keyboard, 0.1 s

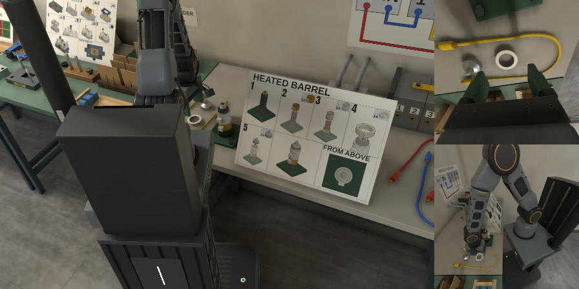R -173 870 1129, 1 100 0, -49 0 -87, 74. Base. Camera 1769, -7 69 72, 100 10 0

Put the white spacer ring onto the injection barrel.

> f1
